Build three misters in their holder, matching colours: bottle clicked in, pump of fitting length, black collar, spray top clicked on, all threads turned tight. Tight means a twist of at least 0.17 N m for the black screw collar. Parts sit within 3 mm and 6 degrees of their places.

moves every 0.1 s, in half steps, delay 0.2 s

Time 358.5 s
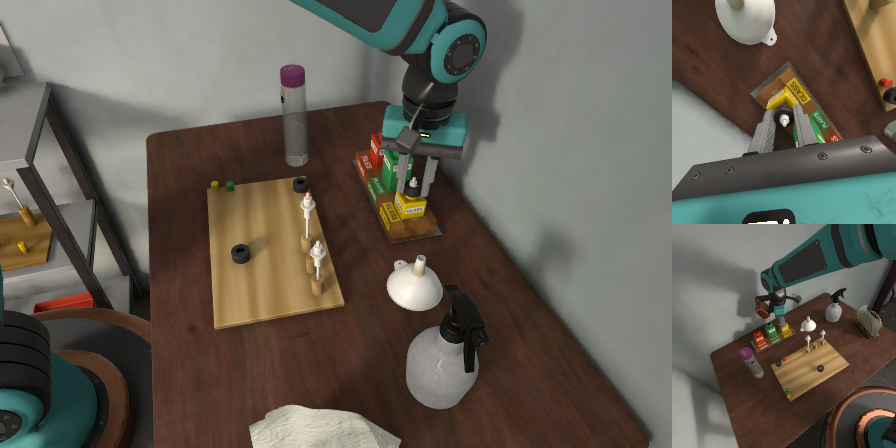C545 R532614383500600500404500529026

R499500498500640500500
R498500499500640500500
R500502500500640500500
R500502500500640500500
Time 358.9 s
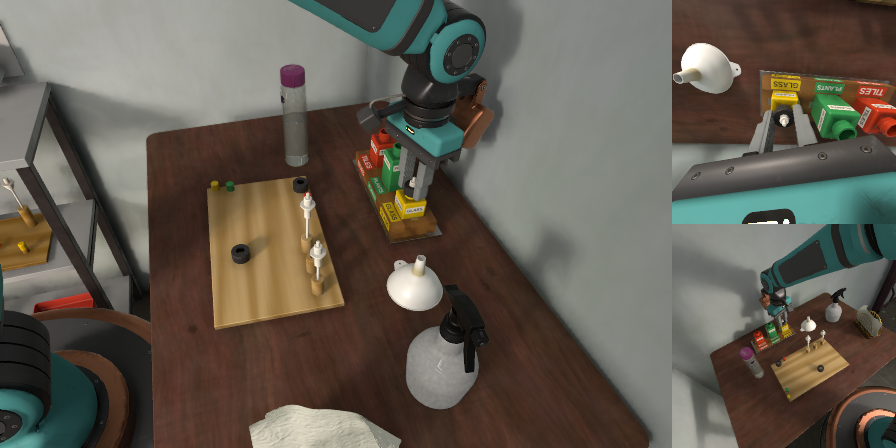C545 R531614383500600500456500590026

R500502500500640500500
R500502500500640500500
R500502500500640500500
R500502500500640500500
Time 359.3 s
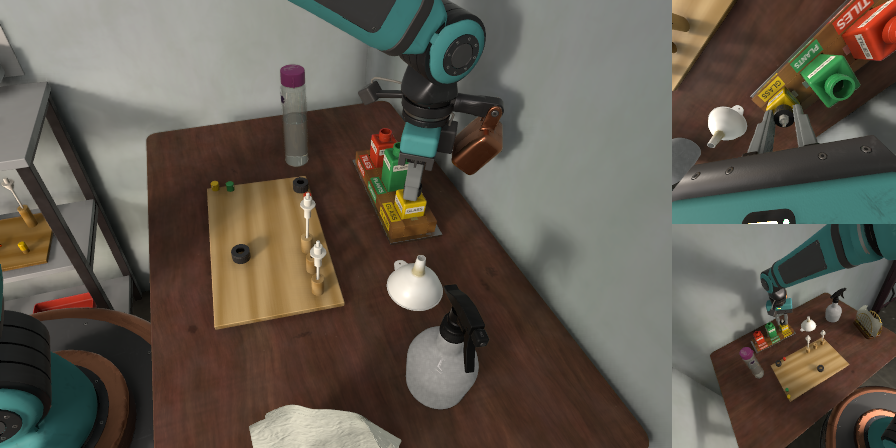C545 R531614383500600500536500593026

R500502500500640500500
R500502500500640500500
R500502500500640500500
R500502498500640500500
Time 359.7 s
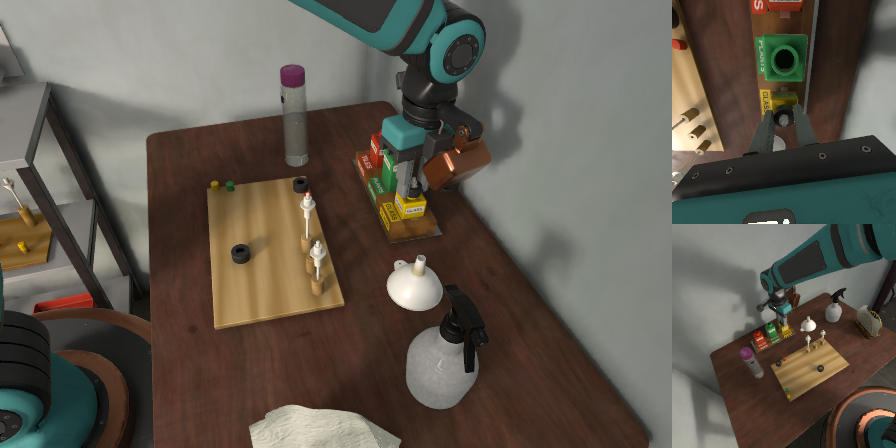C545 R532614384500600500593500537026

R500502498500636500500
R500502498500620500500
R499502498500596500500
R499502498500560500500
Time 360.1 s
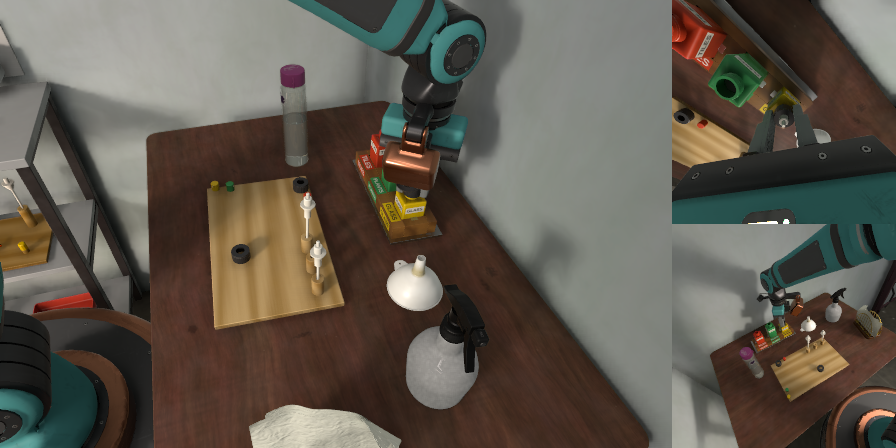C545 R532614384500600500591500458026

R499502499500530500500
R499502499500512500500
hold
hold
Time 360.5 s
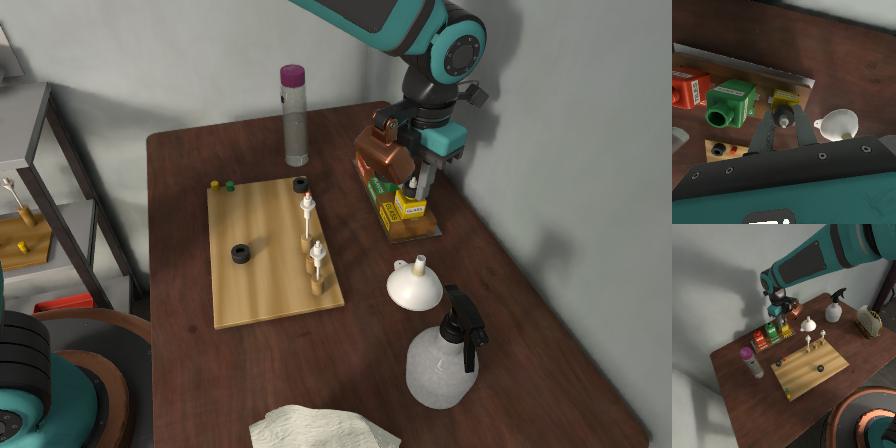C545 R532614384500600500566500425026

hold
R498502499500502500515
hold
hold
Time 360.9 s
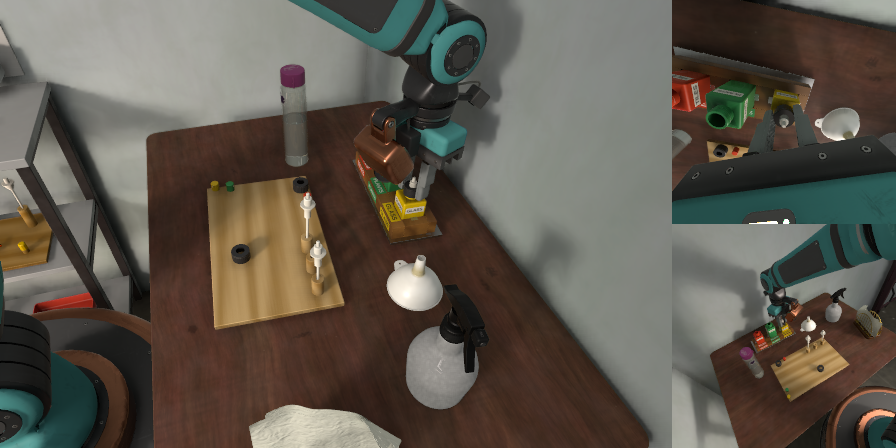C545 R532614383500600500564500423026

hold
R498494499500486500500
R498494499500462500500
R498494499500430500500
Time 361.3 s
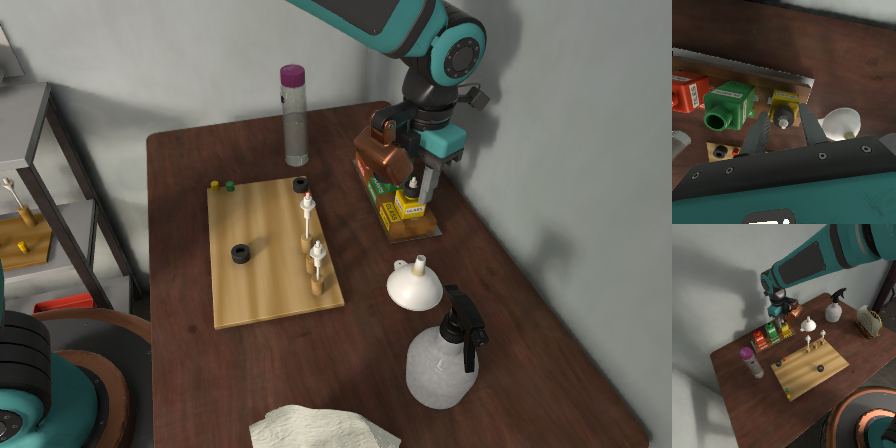C545 R532614383500600500564500423041

R497496500501398499500
R497498500502378499500
R497498499499366498500
R498498501499364498500
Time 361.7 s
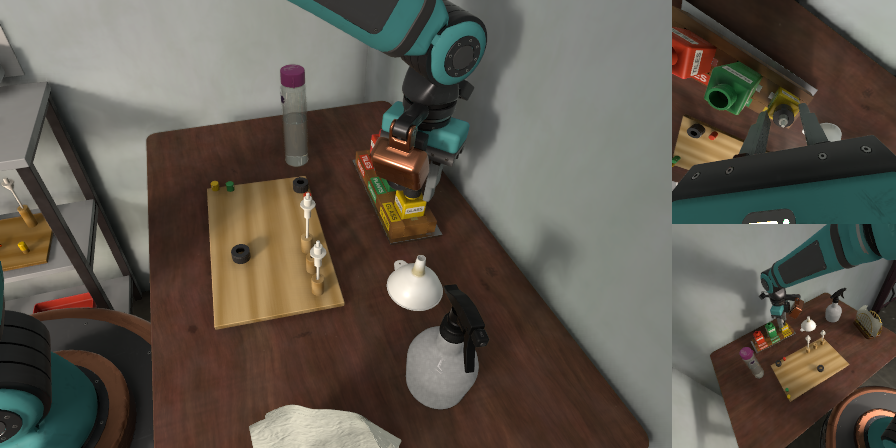C545 R532614383500600500591500458041

R498498500500362498500
R498498500500362500500
R498498499500362500500
R498498499500362500500
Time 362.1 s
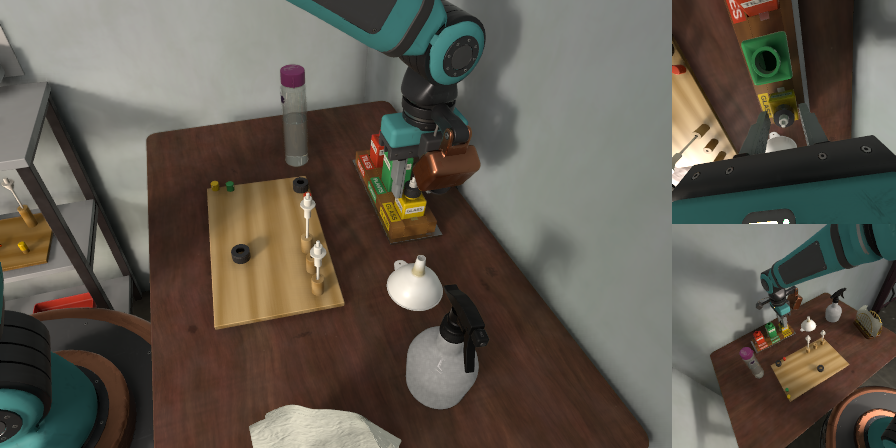C545 R532614383500600500593500537041

R498496499500362500500
R499496498502362499500
R499496498502364499500
R498498501500374500500
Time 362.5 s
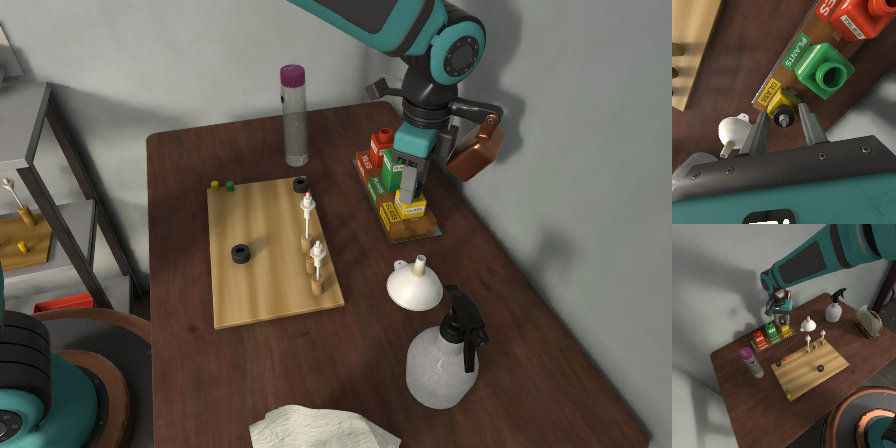C545 R532614383500600500536500593041

R498498500500394500500
R498498500500424500500
R498498499501458498500
hold
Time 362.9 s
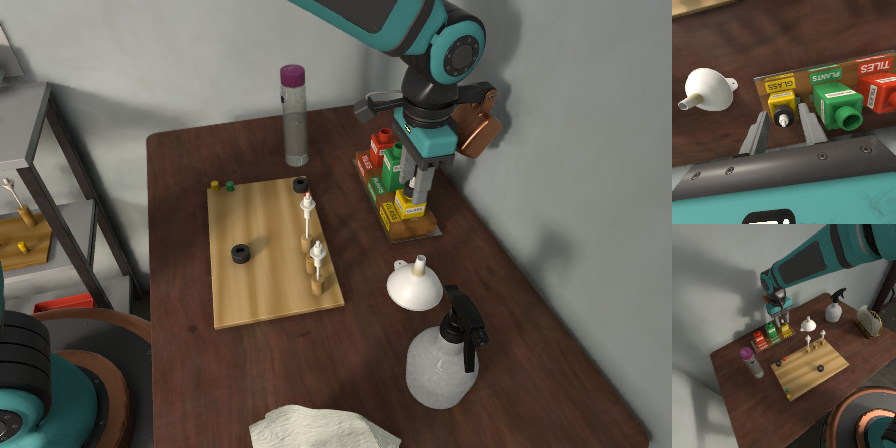C545 R532614383500600500466500594041

hold
hold
hold
R498498499500500500485
hold
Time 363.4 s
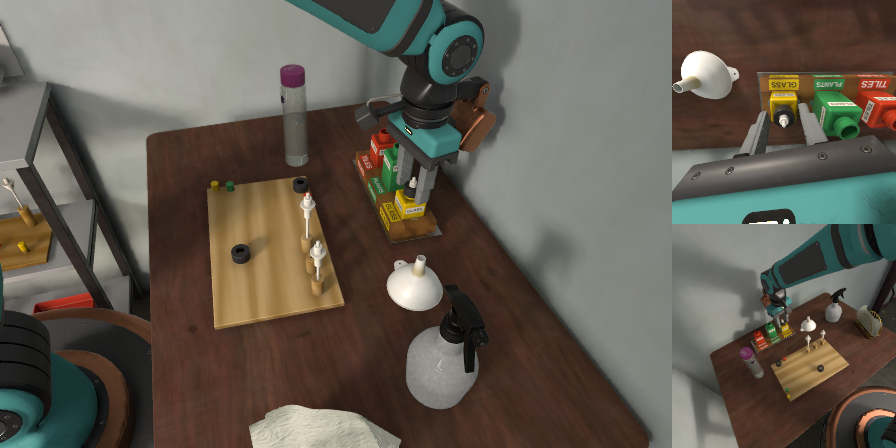C545 R531614383500600500455500589041

hold
hold
R500498500500514500500
R500498500500538500500
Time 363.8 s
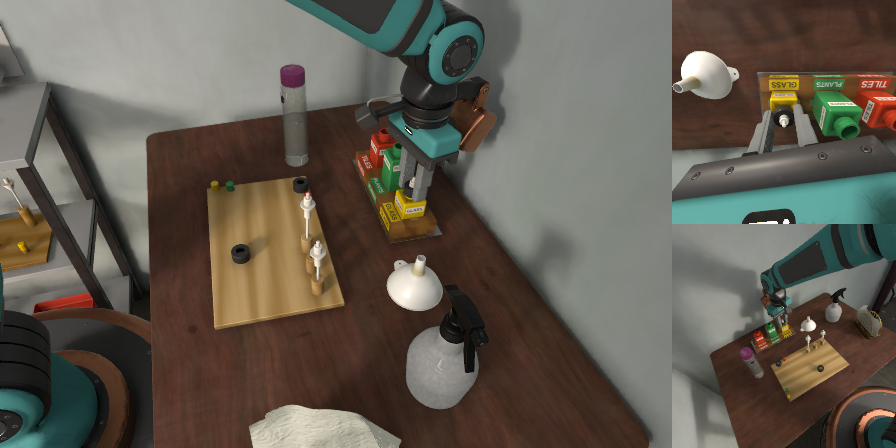C545 R531614383500600500455500589027

R500498500500570500500
R500498500500602500500
R500498500500624500500
R500498500500634500500
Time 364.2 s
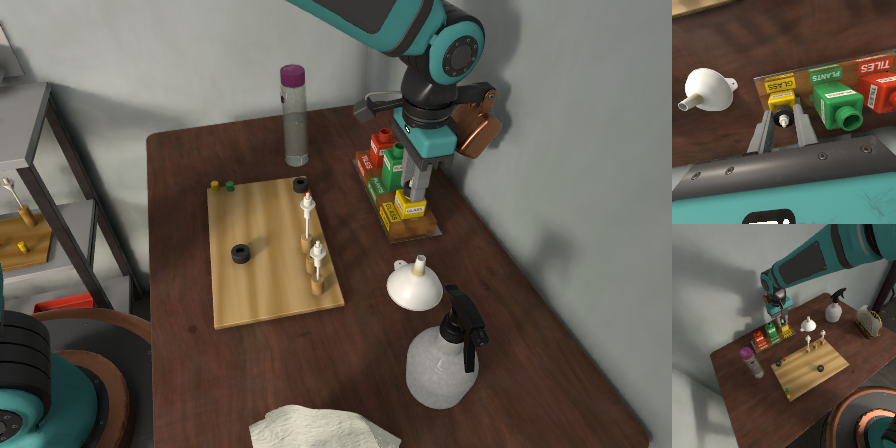C545 R531614383500600500479500598027

R500498500500638500500
R500498500500638500500
R499498498500638500500
R499498498500638500500
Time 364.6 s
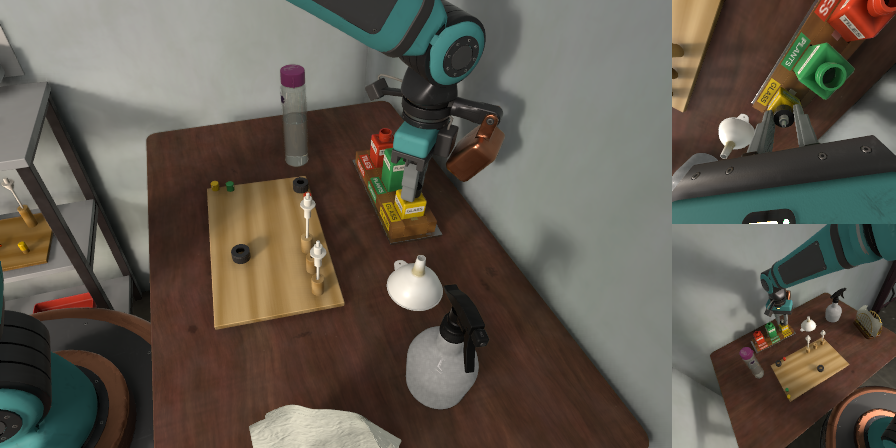C545 R532614383500600500555500584027

R498498499500638500500
R498498499500638500500
R500498500500638500500
R500498498500638500500
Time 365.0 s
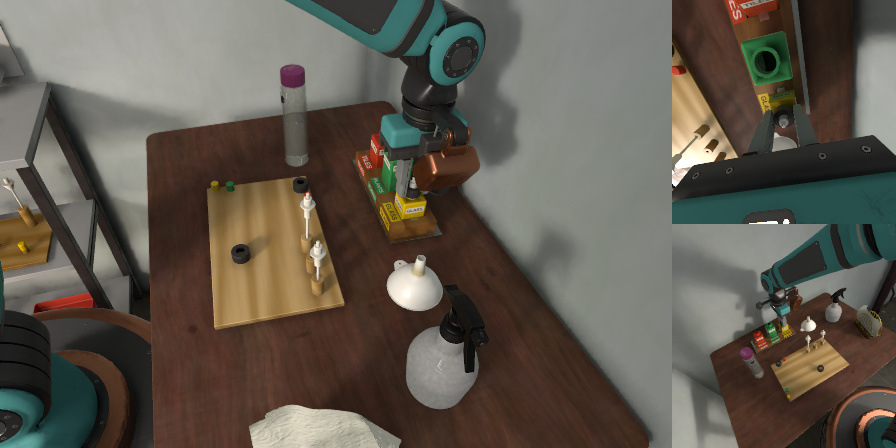C545 R532614384500600500599500516027

R500498498500626500500
R499498498500606500500
R499498498500576500500
R499498498500542500500
